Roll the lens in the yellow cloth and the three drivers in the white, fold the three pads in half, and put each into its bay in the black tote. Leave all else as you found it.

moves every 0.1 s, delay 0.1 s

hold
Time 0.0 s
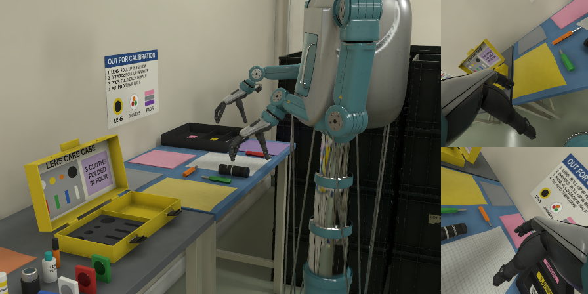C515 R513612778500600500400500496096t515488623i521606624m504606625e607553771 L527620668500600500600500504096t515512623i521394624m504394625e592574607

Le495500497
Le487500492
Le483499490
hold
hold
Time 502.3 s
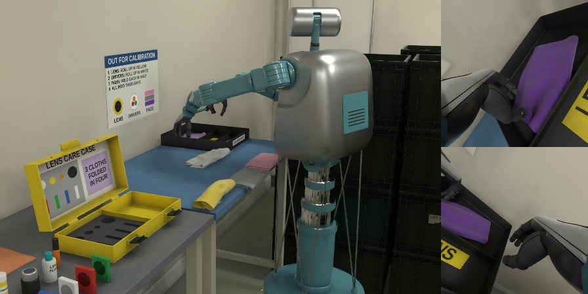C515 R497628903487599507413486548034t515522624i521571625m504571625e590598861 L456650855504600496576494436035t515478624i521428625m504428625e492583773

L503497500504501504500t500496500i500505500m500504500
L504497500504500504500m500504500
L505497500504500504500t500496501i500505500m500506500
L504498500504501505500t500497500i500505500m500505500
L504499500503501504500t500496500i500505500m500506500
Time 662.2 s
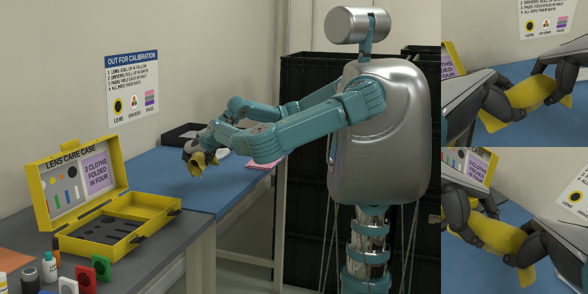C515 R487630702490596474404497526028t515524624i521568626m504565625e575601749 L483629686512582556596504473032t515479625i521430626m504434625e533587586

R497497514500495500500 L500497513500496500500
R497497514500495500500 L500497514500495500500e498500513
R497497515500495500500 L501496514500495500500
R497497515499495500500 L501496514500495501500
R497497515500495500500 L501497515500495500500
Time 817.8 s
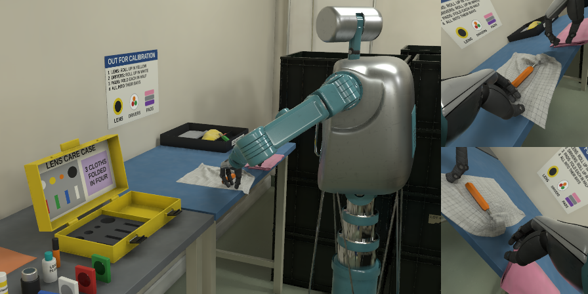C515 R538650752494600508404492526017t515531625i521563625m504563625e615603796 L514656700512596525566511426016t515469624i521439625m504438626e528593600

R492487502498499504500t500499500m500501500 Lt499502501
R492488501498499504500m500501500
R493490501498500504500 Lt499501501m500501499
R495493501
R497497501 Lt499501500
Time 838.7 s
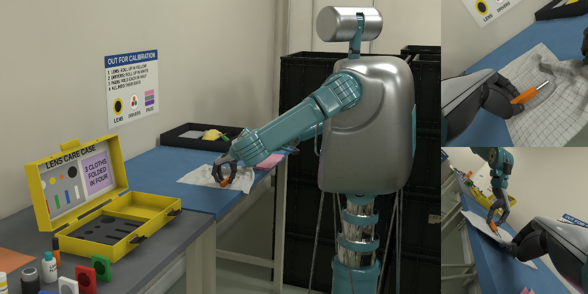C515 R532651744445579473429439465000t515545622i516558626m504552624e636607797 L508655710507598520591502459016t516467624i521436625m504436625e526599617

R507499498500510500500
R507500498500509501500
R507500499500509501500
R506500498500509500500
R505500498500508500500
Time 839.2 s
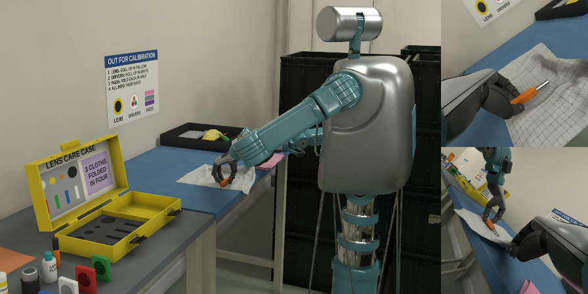C515 R536650743441579483424439478000t515545622i516558626m504552624e648619783 L508655710507598520591502459016t516467624i521436625m504436625e526599617

R505500498500507501500
R504500498500506501500
R503500498500505500500
R502500499500504500500
R502500500
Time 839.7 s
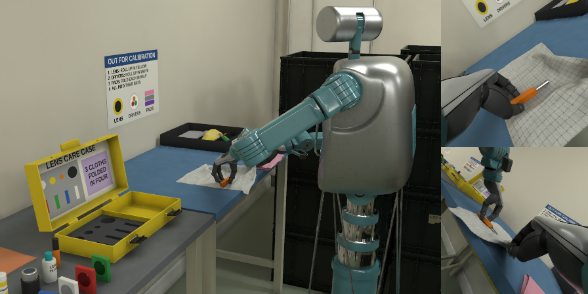C515 R538650743439579490422438487000t515545622i516558626m504552624e655625771 L508655710507598520591502459016t516467624i521436625m504436625e526599617

Lt501479492i500512497
hold
hold
hold
hold
Lt500480492i499511496
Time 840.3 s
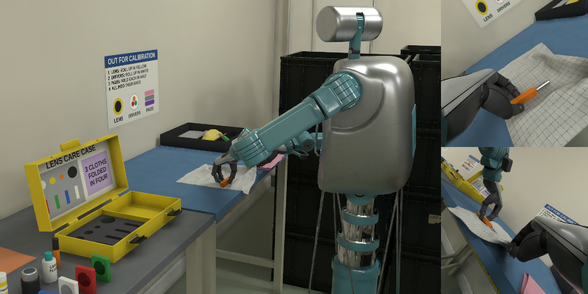C515 R538650743439579490422438488000t515545622i516558626m504552624e656625769 L508655710507598520591502459016t516467624i522436626m504435626e526599617

hold
Lt501481493
R502501499500502500500
R503501499500503500500 Lt501480492
R504501499500503500500 Lt501479492
R505502499500504500500
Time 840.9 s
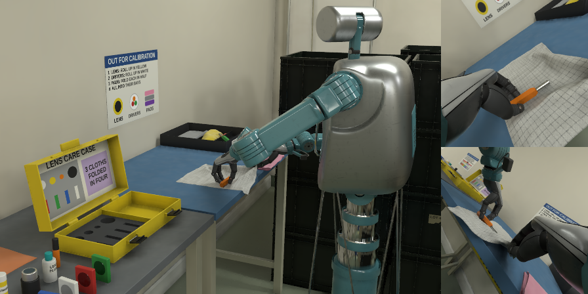C515 R539651742439579492422438490000t515545622i516558626m504552624e657626767 L508655710507598520591502459016t515467624i521436625m504435626e526599617

R505502498500504500500 Li500512496m500509496
R505502499500504500500
R505502499500505500500 Lt502479492
R506503499500505500500
R505502499501504500500
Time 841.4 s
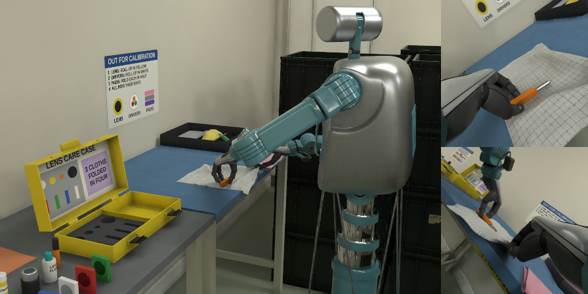C515 R542652742439579496421438496000t515545622i516558626m504552624e661628758 L508655710507598520591502459016t515467624i522436625m504435625e526599617

R505502499501503500500 Li498515495m501510497
R505503499500504500500
R504503499500504500500
R504503498500503500500
R505503499500503500500
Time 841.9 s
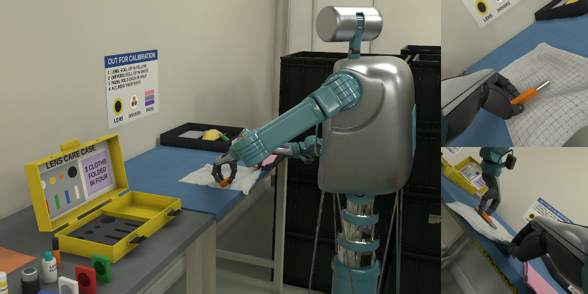C515 R544653742438579501421438501000t515545622i516558626m504551624e665629749 L508655710507598520591502459016t516467624i521436625m504436626e526599617

R505504499500504500500
R504504499500504500500
R504503499500503500500
R503502499500502500500
R502502499
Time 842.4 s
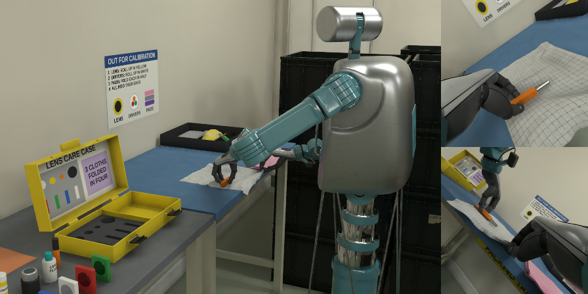C515 R547655741438579505422438506000t515545622i516558626m504551624e667628741 L508655710507598520591502459016t516467624i521437625m504436626e526599617

R502502500500501500500 Lt502480493
hold
hold
hold
Rt503518492i503479492m500495498
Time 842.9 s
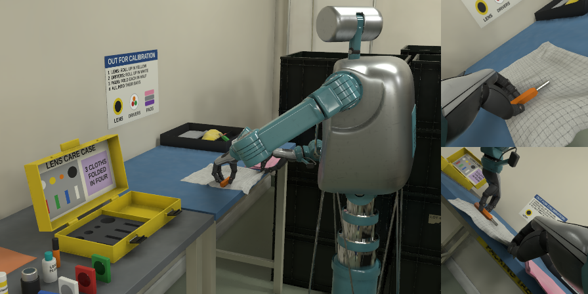C515 R547656741439579506422438507000t515545622i516558626m504551624e668628739 L508655710507598520591502459016t516468624i521437625m504436626e526599617

Rt501507497i503486495m500500499
R500501500500500501500t500494501i504496498m500506501
Rt500491502i504500499 Li500513496m500508497
R501501500500500501500t499485503i503506500m500511502
R501501500t499490502i502505501m500505501
R501502500500500501500t500491501i500507501m500507501
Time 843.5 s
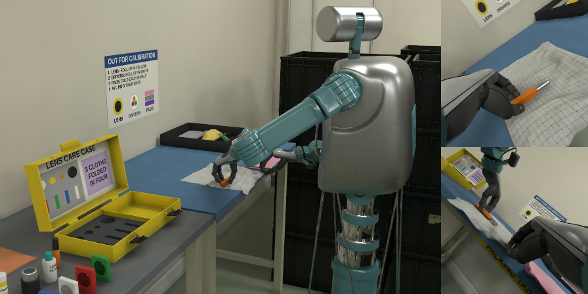C515 R547656741438578506422437507007t515536624i521558625m504558625e668628739 L508655710507598520591502459016t516468624i521437625m504436626e526599617

Rt500499500i500502500m500502500 Lt501480493
R500501499500500501500t500496500i499505500m500505500 L500501501
R501501499500500501500t500499500i500501500m500501500 L500500501
R503501499500500501500t500495500i500505500m500505500 L500498501t501481494
R504500499500500502500t500499500i500501500m500501500 L500496501
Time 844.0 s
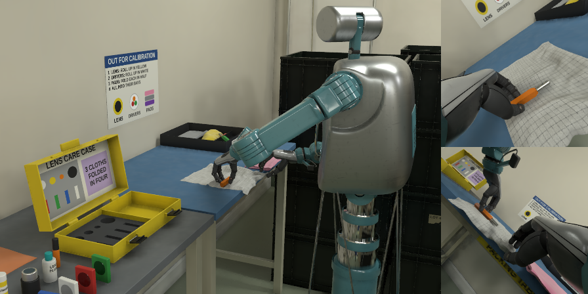C515 R548656741436577506423436507022t515528625i521565626m504565625e669628738 L508655710507598520591502459016t516468624i522437625m504436626e526599618

R506499499t500496500i500504500m500504500 L501495501
R509500499500500501500t500499500i500501500m500501500 L501494502
R510500499500500501500t500497500i500503500m500503500 L500494502i499511496
R509499499500500502500i500501500m500501500 L500495502t502482494i499510497m500507497
R507499499t500497500i500502500m500502500 L500496501
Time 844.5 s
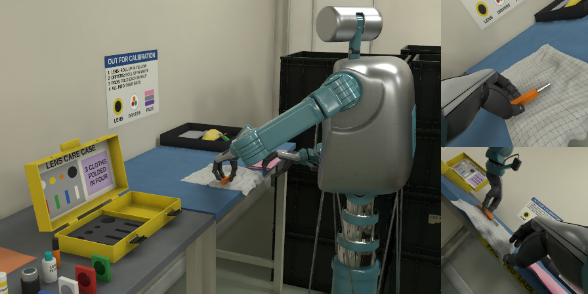C515 R552656740434575506425434507029t515525625i521569626m504569625e672626736 L508653711507598520591502459016t515468624i522438625m504437626e526598618

R506499500 L501497502
R504497501i500502500m500502500 L501499503
R502494502500501499500 L501500503
R500490502500501497500 L502500504t501483495
R500487502500501497500 L503500505
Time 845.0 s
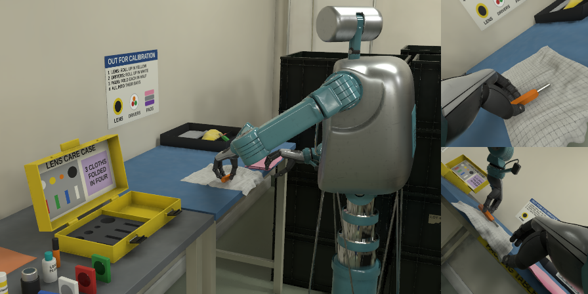C515 R554655740434575506426434507034t515522625i521571626m504572625e675624735 L509652712507598520591502459015t515468624i521438625m504437625e526598619

R501485502500501496500 L503500506
R501485502499501496500t500499500 L503500506t501484495i499509497
R500486502499502496500 L503500507m501506498
R500488502500502495500i500501500m500501500 L503500508t501485495i500508497
R499490502500501495500 L503499508
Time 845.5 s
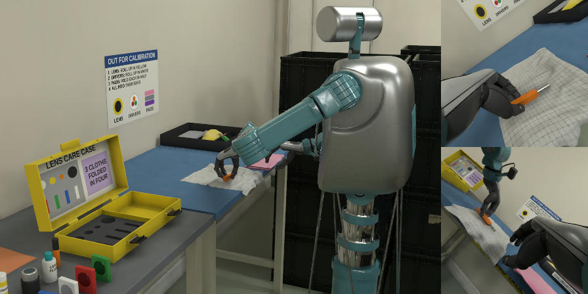C515 R555647741439579507421439510035t515522625i521572626m504572625e675624738 L510652716507598520591502459015t515468624i521439625m504437625e526599622

R498492503499501495500 L503499507
R495492505499502495500 L503500507
R492492506499502494500t500499500 L503500506
R490492506499502494500 L503500505
R488492507499502494500i500501500m500501500 L502500505
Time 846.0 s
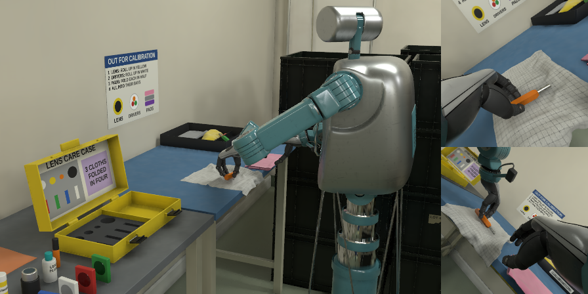C515 R553643744448585508416448513037t515521625i521573626m504573625e670627740 L512652719507598520591502459015t515468624i522439625m505437626e526600626

R486492508499502493500e471511513 L502500504e498497505
R485493509499502493500t501499500e468509520 L501500502e498497503
R485493510499502493500 L500500501
R484494510499501493500 L500500501
R484494509499501493500
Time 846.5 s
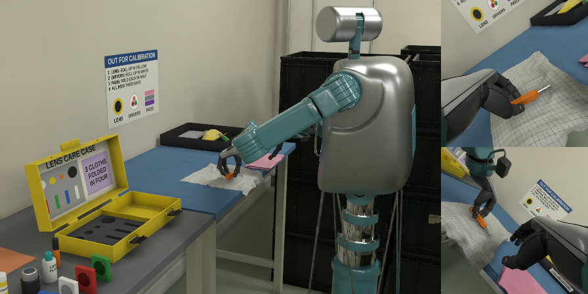C515 R546639748459591508410459517039t515520625i521574626m504574626e655632747 L513652721507598520591502459015t515468624i522439625m505437626e526599628

R484494509499502493500 L500501501
R485495508499502494500e469501513
R485495507499502495500t500499500e472497520 L501502500
R487497508499501495500e476496516
R488497507499501496500e479497508 L500501500
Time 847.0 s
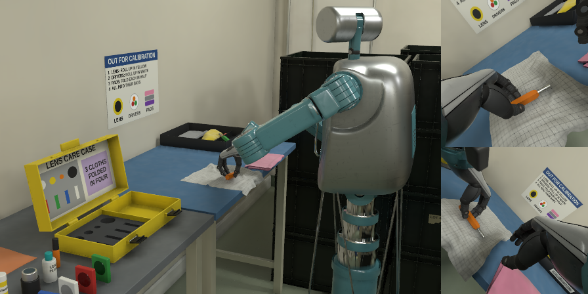C515 R538636753471595507407470520039t515520625i521574626m504574626e638633754 L513652721507598520591502459015t516468624i522439625m505437626e526600628

R491498505499501497500 L500501500
R493498504499501497500
hold
hold
L500500500
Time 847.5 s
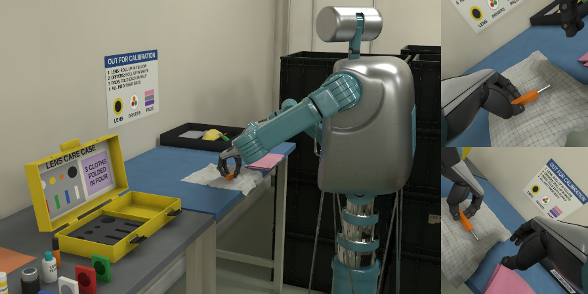C515 R534635755477597505405476522040t515519625i521574626m504574626e629632757 L513653722507598520591502459015t516468624i522439625m505437626e526600628

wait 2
L501501500
L501502501
L501503501
L501503501
L501503500
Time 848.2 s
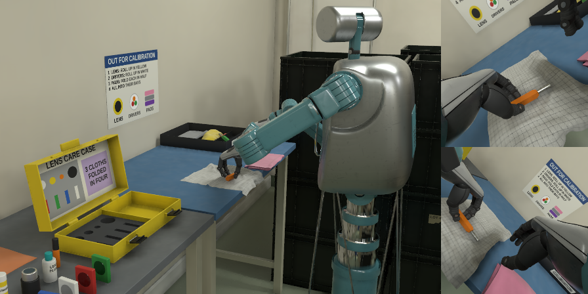C515 R534635755476597506406476522040t515519625i521574626m504574626e630632756 L513654722507598520591502459015t515468624i522439625m505437626e527600629

L501503500
L501502500
L501502501i499507498
Lt500488497i499505499m500505498
Lt500492497i500503499m500504498
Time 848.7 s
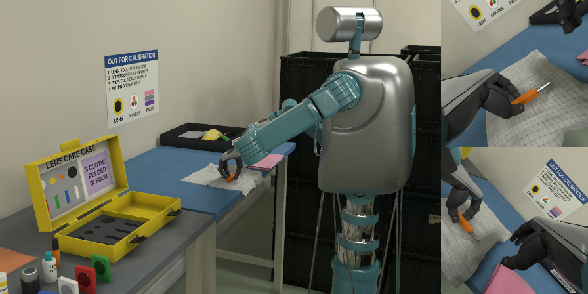C515 R534635755476597506406476522040t515519625i521574626m504574626e630632756 L513655722507598520591502459015t515468624i522439625m505436626e527601629

Lt500497499i500502499m500501499
Lt500501500i501500500m500499500
Lt500501500i500499500
hold
Lt500501500i500499500m500499500
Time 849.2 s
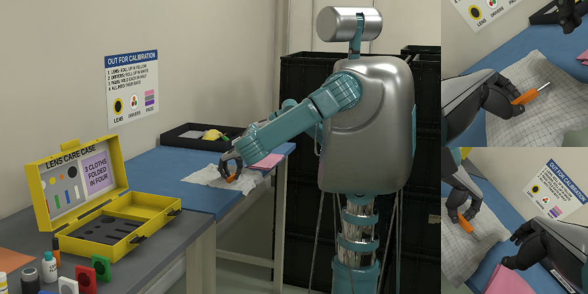C515 R534635755476597506406476522040t515519625i521574626m504574626e630632756 L513655722507598520591502459018t516469624i522437625m504435626e527601629

Lt500505500i500495500m500495500
Lt500507500i500493500m500495499
Li499492500m500497499
Lt500502500i499498500
Lt500502500i500499500m500498500
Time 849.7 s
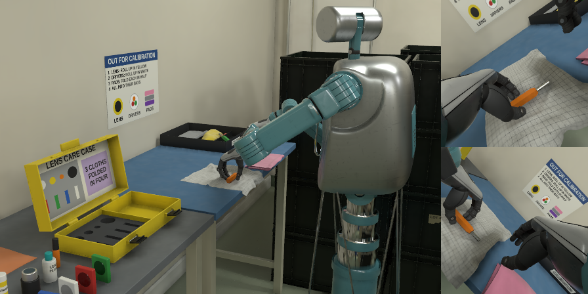C515 R534635755476597506406476522040t515519625i521574626m504574626e630632756 L514655722507598520591502459030t515476624i522430625m504430625e527601629

hold
Lt500502500i500499500
L500498500
L500495499i500499500
L500492499
L499489499
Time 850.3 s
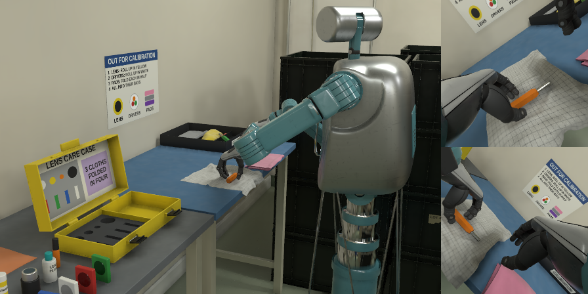C515 R534635755476597506406476522040t515519625i521574626m504574626e630632756 L514654722507598520591502459034t515478624i521429625m504428625e527601629

L499487499
L499486499
L500487499
L500487499
L498487498499500500500
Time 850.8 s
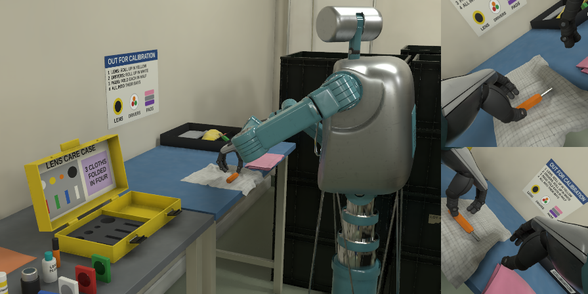C515 R534635755476597506406476522040t515519625i521574626m504574626e630632756 L513647721507598520591502459035t515478624i521428625m504428625e525598628

L496487498499501501500
L495488499499501502500
L494488500499502502500e494489501
L492487500498502502500
L491487499498502503500
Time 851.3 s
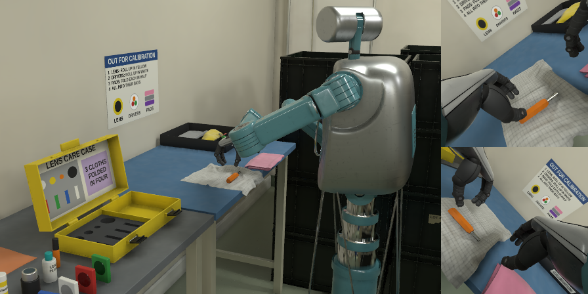C515 R534635755476597506406476522040t515519625i521574626m504574626e630632756 L511640721505598518590504457035t515478624i521428625m504428625e523594628

L491487500498503503500
L491488500498503503500
L491489500498502503500
L492491500498502503500
L494493500499502503500
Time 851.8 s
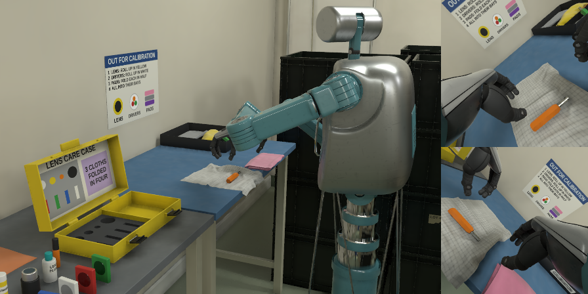C515 R534635755476597506406476522040t515519625i521574626m504574626e630632756 L506634720500599514588507453035t515478624i521428625m504428625e521590628

L495495500
hold
hold
hold
B502498498
B508492491
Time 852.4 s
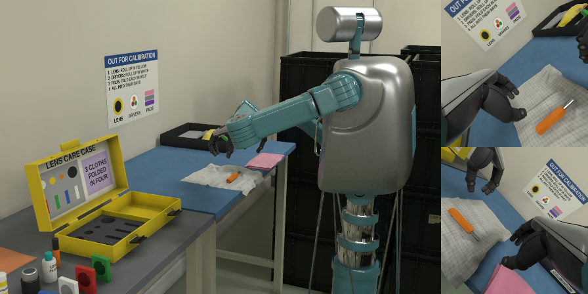C515 R534635755476597506406476522040t515519625i521574626m504574626e630632756 L504632720498599514587509452035t515478624i521428625m504428625e520588628

B517483482
L499501502499500500500 B526474473
B532467466
B537461460
B541458456
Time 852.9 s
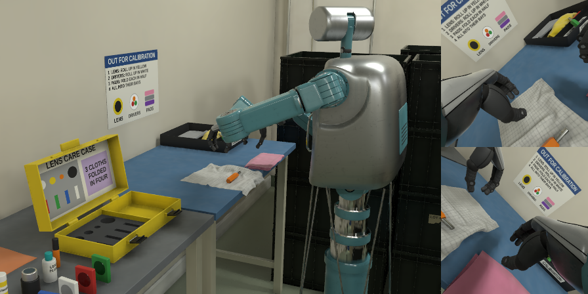C515 R535635777477597508408476530040t515519625i521574626m504574626e631632770 L502632744499599513583508445035t515478624i521428625m504428625e511588651

B543456455
L500500501 B542456455
R500500500 B540458457
B536462460
B531468466
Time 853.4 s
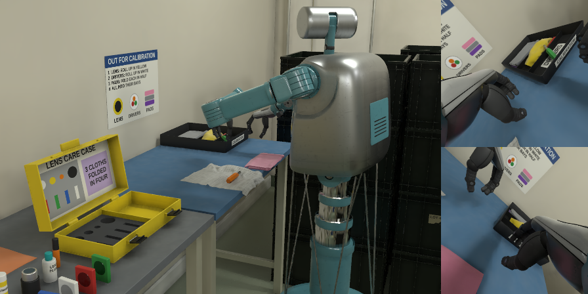C515 R543636823479597511414476545040t515519625i521574626m504574626e636632800 L505632797501599513572508431035t515478624i521428625m504428625e498588704

B524476474
B516484483
B507492492
hold
hold
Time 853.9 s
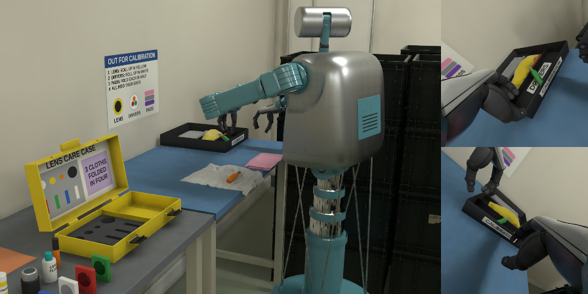C515 R551636846480597513418476553040t515519625i521574626m504574626e641632815 L511632824502599513566508425035t515478624i521428625m504428625e495588731

hold
hold
hold
hold
hold
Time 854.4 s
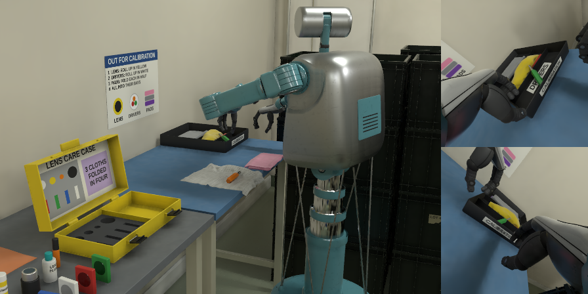C515 R551636846480597513418476553040t515519625i521574626m504574626e641632815 L511632823502599513566508425035t515478624i521428625m504428625e495588731

B506498504
B518493512
B531488520
B538485524
B534487521
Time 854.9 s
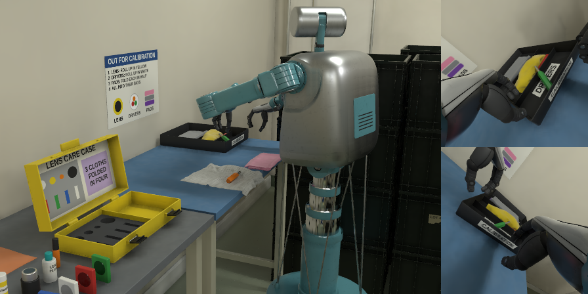C515 R542635852479597512416476549040t515519625i521574626m504574626e635632823 L503632827502599513569509428035t515478624i521428625m504428625e492588733

B521492513
hold
hold
hold
hold
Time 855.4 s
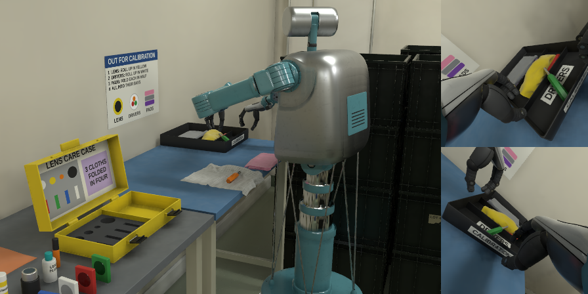C515 R534635857479597512415476546040t515519625i521574626m504574626e627632833 L496632831501599513571509431035t515478624i521428625m504428625e488588738

hold
hold
hold
L501500502499503500500t500501500i500499500
L502500505499507501500
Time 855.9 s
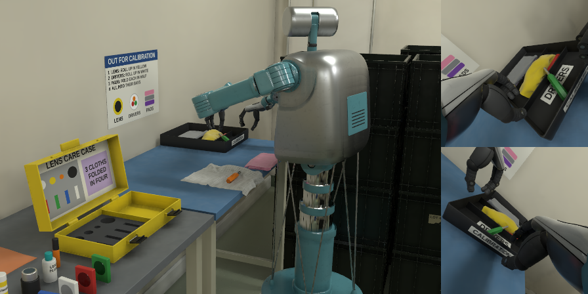C515 R534635857479597512415476546040t515519625i521574626m504574626e627632833 L496632831501599513571508430035t515478624i521428625m504428625e488588738

L503500506498510501500
L505500507498512501500m500499500
L505500508498513501500
L505500509498514501500
L505499509498515502500
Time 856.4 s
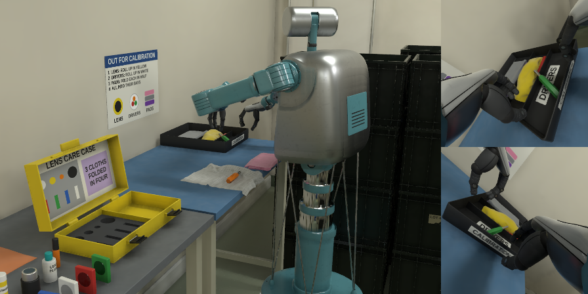C515 R534636857479597512415476546040t515519625i521574626m504574626e627632833 L498632834502600509555507417036t515479624i521427625m504427625e487586739

L505500509498516502500t500501500
L505500510498516502500
L506500510498517502500
L506500510498517503500e500490509
L505500510499517503500
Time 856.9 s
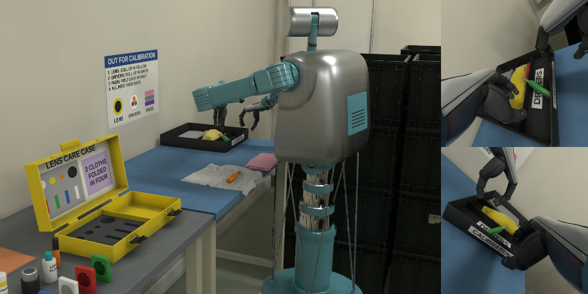C515 R534635857479597512415476546040t515519625i521574626m504574626e627632833 L501632840500600505527505404037t515479624i521427625m504427625e487583743

L505499510499517503500
L505500509499517502500
L504500508499516502500
L504500508500515502500
L504500508500515502500
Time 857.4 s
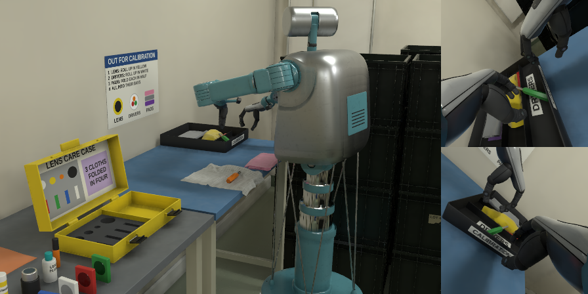C515 R534636857479597512415476546040t515519625i521574626m504574626e627632833 L504632844496600503496503400037t515479624i521427625m504427625e488579748

L503501508501515502500
L504503508501515503500
L504504507501515503500
L503504507501516502500
L503504508501517502500
